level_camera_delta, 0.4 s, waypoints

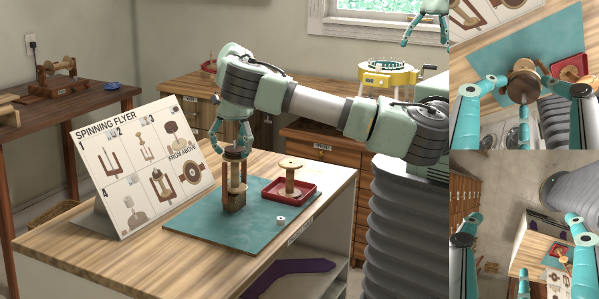R 619 332 1744, 0 100 0, -67 0 -75, 142, tips 0 -82 147, 71 41 147, -71 41 147. L 26 557 1462, 0 100 0, 40 0 91, 64, tips 0 40 146, 35 -20 146, -35 -20 146. Base. Camera 745, 0 36 93, 100 0 0

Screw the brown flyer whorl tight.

R500500500 L500500501500373500499t500500500i500500500m500500500 B500500500
